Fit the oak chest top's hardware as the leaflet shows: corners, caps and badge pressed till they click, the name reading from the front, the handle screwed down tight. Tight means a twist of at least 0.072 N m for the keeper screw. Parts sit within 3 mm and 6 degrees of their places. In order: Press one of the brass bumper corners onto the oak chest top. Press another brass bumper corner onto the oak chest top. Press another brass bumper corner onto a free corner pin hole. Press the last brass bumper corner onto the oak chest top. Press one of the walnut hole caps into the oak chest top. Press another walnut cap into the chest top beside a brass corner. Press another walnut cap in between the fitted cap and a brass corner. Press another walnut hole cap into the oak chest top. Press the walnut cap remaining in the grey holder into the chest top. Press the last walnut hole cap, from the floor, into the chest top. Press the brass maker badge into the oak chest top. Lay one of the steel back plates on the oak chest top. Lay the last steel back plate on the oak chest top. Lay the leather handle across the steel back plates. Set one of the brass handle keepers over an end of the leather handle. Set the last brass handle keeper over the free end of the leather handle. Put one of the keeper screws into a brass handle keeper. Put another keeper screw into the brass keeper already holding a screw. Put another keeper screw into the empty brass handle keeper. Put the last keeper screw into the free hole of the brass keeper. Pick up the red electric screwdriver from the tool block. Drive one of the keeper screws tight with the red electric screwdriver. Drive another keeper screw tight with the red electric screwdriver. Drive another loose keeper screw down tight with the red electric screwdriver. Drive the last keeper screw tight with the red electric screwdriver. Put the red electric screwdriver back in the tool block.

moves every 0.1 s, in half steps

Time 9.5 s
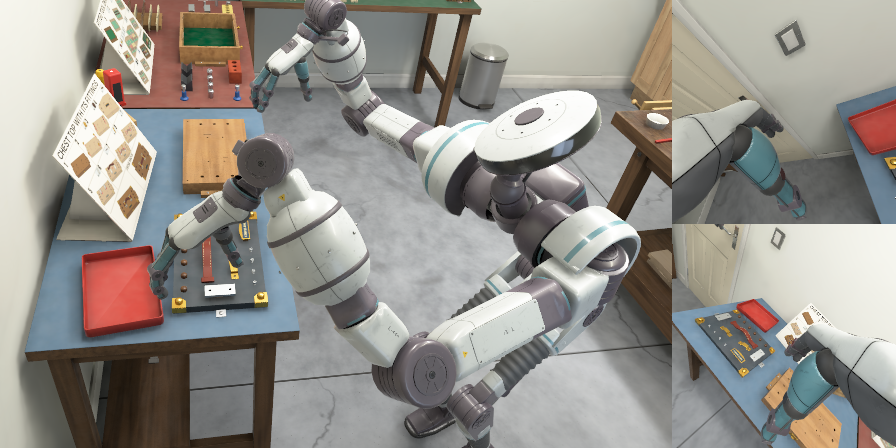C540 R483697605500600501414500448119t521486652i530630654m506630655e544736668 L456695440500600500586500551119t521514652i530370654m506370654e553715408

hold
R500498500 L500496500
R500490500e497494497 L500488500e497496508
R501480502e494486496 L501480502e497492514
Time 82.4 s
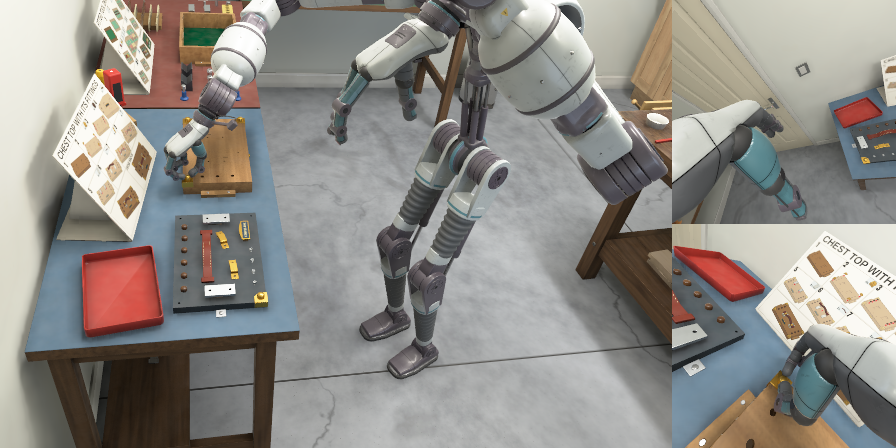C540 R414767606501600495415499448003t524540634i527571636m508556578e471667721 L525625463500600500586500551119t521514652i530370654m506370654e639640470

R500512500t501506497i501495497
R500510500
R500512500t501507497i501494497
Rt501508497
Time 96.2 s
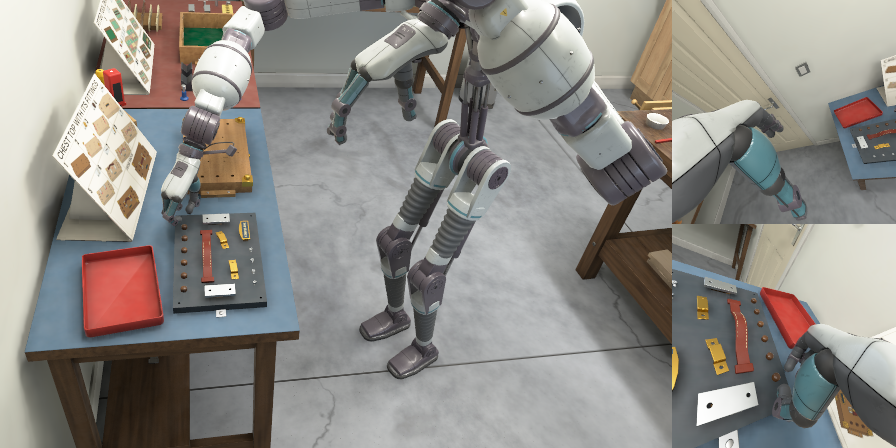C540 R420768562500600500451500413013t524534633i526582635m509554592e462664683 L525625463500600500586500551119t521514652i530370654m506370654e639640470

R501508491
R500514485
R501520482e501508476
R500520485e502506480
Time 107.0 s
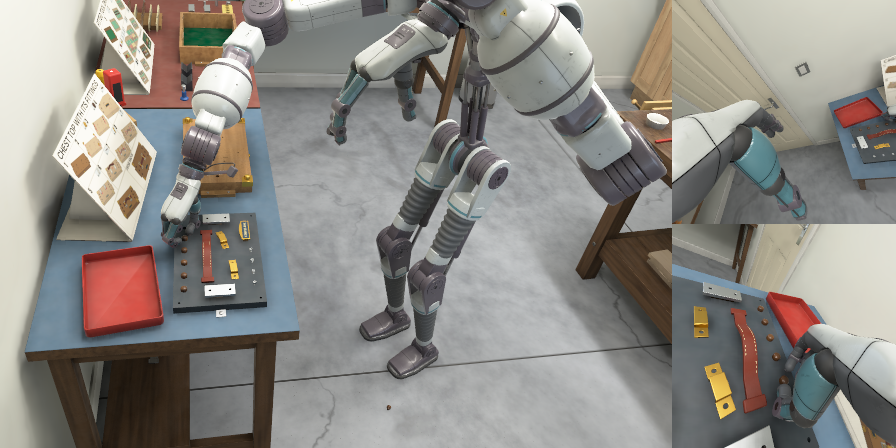C540 R423774547500600500451500413013t524535633i526582635m509554593e464669668 L525625463500600500586500551119t521514652i530370654m506370654e639640470

Rt500502500i500498500
Rt500505500i500495500
hold
Ri500495500
Ri500495500
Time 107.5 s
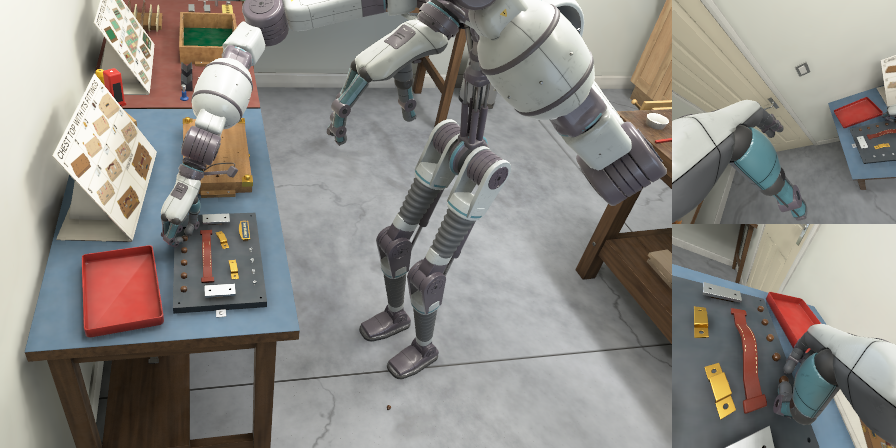C540 R423774547500600500451500413006t524539634i526577635m509554593e464669668 L525625463500600500586500551119t521514652i530370654m506370654e639640470

Ri500495500
Rt500502500i500495500
Rt500504500i501495500
Rt500504500i501495500
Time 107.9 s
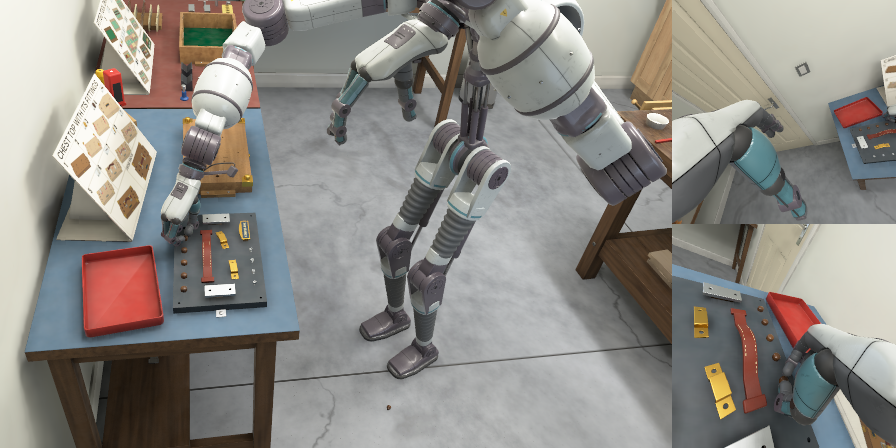C540 R423774547500600500451500413002t524541634i527572636m509554593e464669668 L525625463500600500586500551119t521514652i530370654m506370654e639640470

Rt500500499i500499500
Rt500502498i500498498m500500499
Rt501504497i501496497m500500496
Rt501506497i501495497
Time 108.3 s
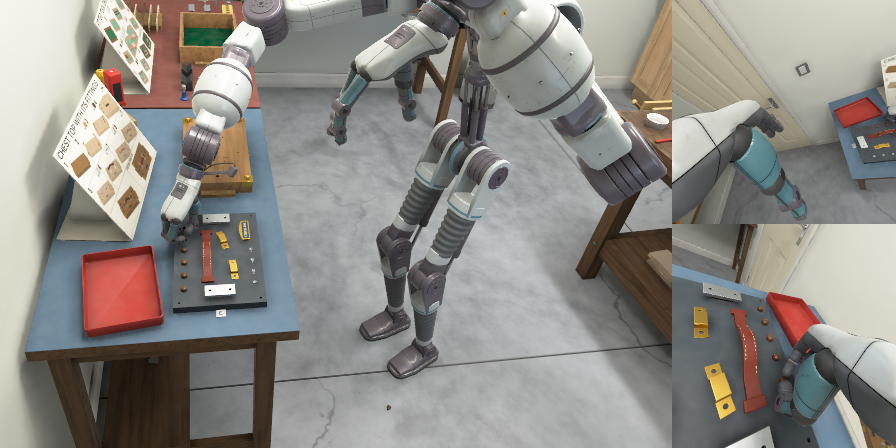C540 R423774547500600500451500413001t524541633i527571636m509554592e464669668 L525625463500600500586500551119t521514652i530370654m506370654e639640470

R500496500m500500496
R500492500i501494497m500500496
R500486500m500500496
R500484500m500500496
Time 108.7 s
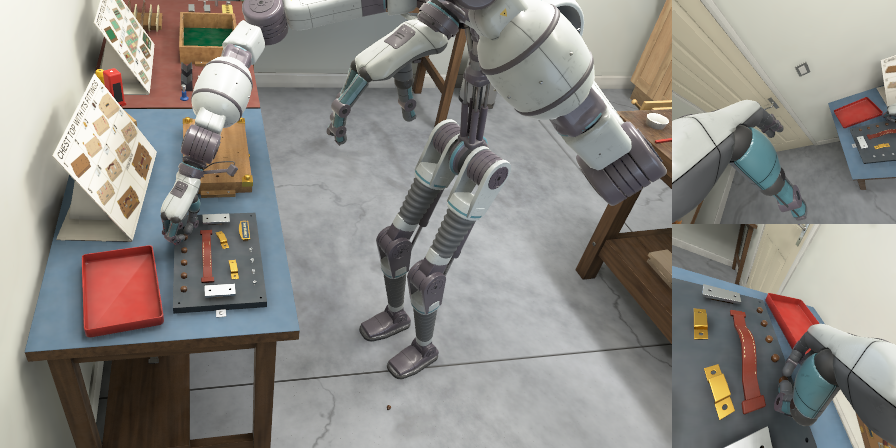C540 R423772547500600500451500413001t524541633i527571636m509554586e464668668 L525625463500600500586500551119t521514652i530370654m506370654e639640470

R500488500
Rm500500496
hold
Rm500500496
